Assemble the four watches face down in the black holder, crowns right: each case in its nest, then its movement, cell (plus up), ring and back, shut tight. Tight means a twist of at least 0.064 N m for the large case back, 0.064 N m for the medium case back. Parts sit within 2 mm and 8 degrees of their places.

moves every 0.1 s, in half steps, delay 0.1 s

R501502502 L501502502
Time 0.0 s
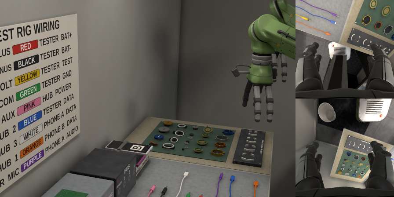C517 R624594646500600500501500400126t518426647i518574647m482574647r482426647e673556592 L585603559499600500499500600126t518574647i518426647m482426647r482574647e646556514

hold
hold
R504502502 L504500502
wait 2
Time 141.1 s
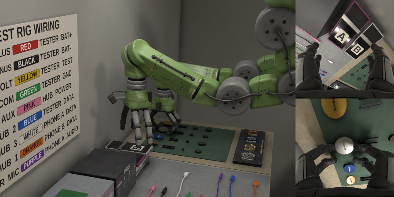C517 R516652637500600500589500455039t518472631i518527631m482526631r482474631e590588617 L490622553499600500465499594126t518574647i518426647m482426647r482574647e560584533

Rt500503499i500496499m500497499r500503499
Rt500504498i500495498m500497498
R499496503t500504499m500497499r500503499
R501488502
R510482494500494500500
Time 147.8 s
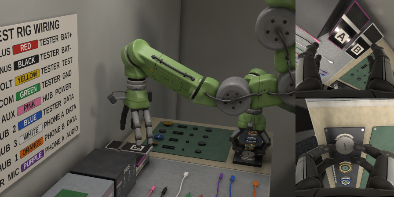C517 R589649580500600500410500543038t518473631i518528631m482521629r482478629e658612605 L490622553499600500465499594126t518574647i518426647m482426647r482574647e560584533

R502504503500514500500t500504499m500501500
hold
Rt500503499
Ri500496499
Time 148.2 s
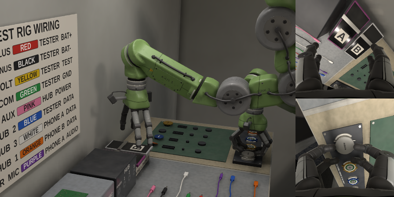C517 R589649580500600500412500548038t518473631i518527631m482522629r482478629e658612605 L490622553499600500465499594126t518574647i518426647m482426647r482574647e560584533

Rt500501500i500499500
Rt500499500i500501500r500499500
Ri500502500m500501500r500498500
Rt500498500i500503500m500502500r500497500
Rt500497500i500503500m500503500r500497500
Rt500495499i500505501m500507500r500494500
Rt500497500i500502500m500507501r500494501
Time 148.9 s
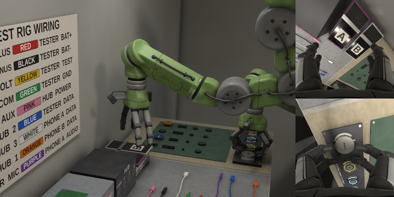C517 R589649580500600500412500548043t518470631i518530631m482524629r482475629e658612605 L490622554499600500465499594126t518574647i518426647m482426647r482574647e560584533

R499502498r500495501
R492502486i500499499m500503501r500497501
R483504476500496500500t500501500
R486504481500474500500
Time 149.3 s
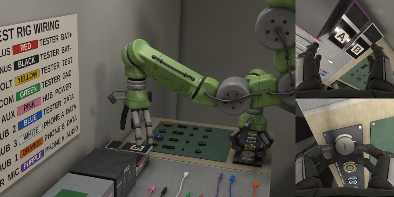C517 R588649578500600500412500548047t518468631i518531631m482530630r482470630e655613604 L490622554499600500465499594126t518574647i518426647m482426647r482574647e560584533

R494502494500446500500
R501502502499418498500
R501502502500400500500
R501504502500394500500
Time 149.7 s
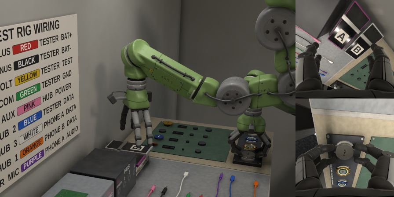C517 R587649576500600500400500505046t518469631i518531631m482530630r482470630e654611604 L490622553499600500465499594126t518574647i518426647m482426647r482574647e560584533

R499504503500392500500
R499502503499392498500
R499502503500390500500
R499502503498390501500
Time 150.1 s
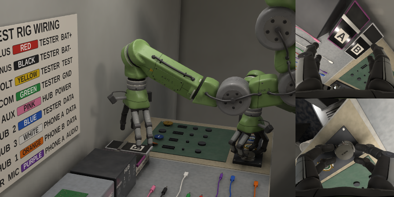C517 R587649576500600500420501440046t518469631i518531631m482531630r482470630e655609604 L490622553499600500465499594126t518574647i518426647m482426647r482574647e560584533

R501502502500392500500
R499502503500392500500
R499504503500392500500
R499504503499392498500
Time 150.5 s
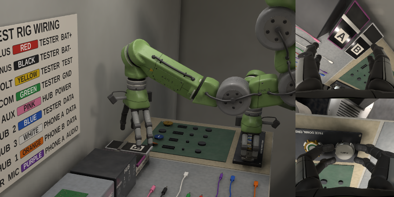C517 R587649576500600500497500400046t518469631i518531631m482531630r482470630e656605605 L490622553499600500465499594126t518574647i518426647m482426647r482574647e560584533

R501502502500392500500
R499502503500390500500
R500502504500390500500
R499502503500392500500
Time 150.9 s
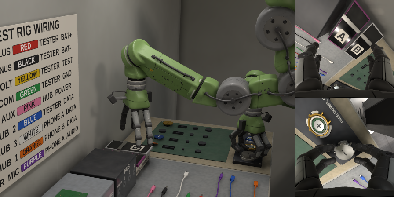C517 R587649576500600500562500421046t518469631i518531631m482531630r482470630e656603605 L490622553499600500465499594126t518574647i518426647m482426647r482574647e560584533

R499502503498392501500
R501502502500390500500
R502502503500392500500
R499502503500392500500
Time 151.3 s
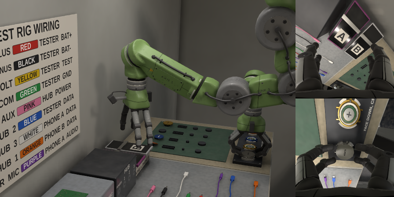C517 R587649576500600500599500489046t518469631i518531631m482531630r482470630e657600605 L490622553499600500465499594126t518574647i518426647m482426647r482574647e560584533

R499504503500390500500
R499502503500390500500
R501502502498392501500
R499502503498392501500
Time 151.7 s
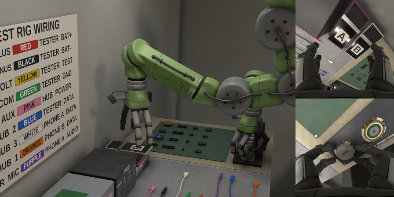C517 R587649576500600500571500571046t518469631i518531631m482531630r482470630e658595605 L490622553499600500465499594126t518574647i518426647m482426647r482574647e560584533

R499502503500392500500e497498499
R499502503500392500500
R499502503500394500500
R499502503500408500500
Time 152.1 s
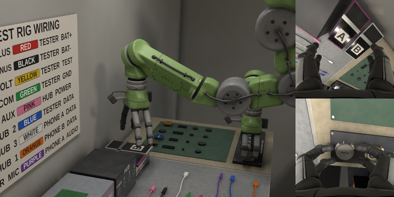C517 R587649576500600500500500600046t518469631i518531631m482531630r482470630e658594605 L490622553499600500465499594126t518574647i518426647m482426647r482574647e560584533

R502504503500428500500
R501502502500458500500
R499502503
hold
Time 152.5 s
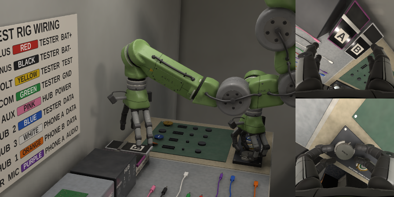C517 R587649576500600500457499590046t518469631i518531631m482531630r482470630e658592606 L490622553499600500465499594126t518574647i518426647m482426647r482574647e560584533

hold
Rt500501500i500497500m500498501r500502501
Rt500507500i500492500m500492501r500508501
Rt500510500i500488500m500488500r500512500
Rt500512500i500488500m500488500r500512500
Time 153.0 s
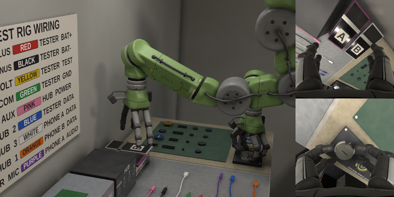C517 R587649576500600500457500590038t518472631i518527631m482527631r482473631e658592606 L490622553499600500465499594126t518574647i518426647m482426647r482574647e560584533

Rt500509500i500495500m500494500r500505500
Rt500496499i500498499m500498499r500502499
Rt500498497i500494496m500494496r500505496
Rt500499497i500493496m500493496r500506496
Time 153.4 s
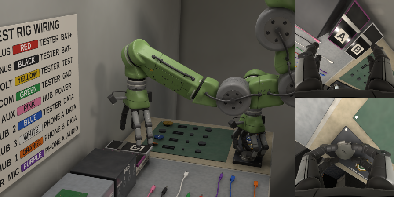C517 R587649576500600500457499590029t519478632i518523632m482523632r482478632e658592606 L490622553499600500465499594126t518574647i518426647m482426647r482574647e560584533

R501504502500504500500i500495497m500494497r500506497
R501502502500526500500i500495498r500507497
R501502502500554500500t500499500i500497498m500496498r500506498
R499502503498580501500
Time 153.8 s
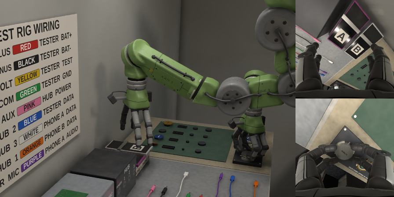C517 R587649576500600501469499595030t519476630i518522630m482522631r482477631e658593606 L490622554499600500465499594126t518574647i518426647m482426647r482574647e560584533

R498502501498598501500i500496498
R499502503500606500500t500501500i500495498m500495498r500507497
R499502503500608500500
R499504503500608500500
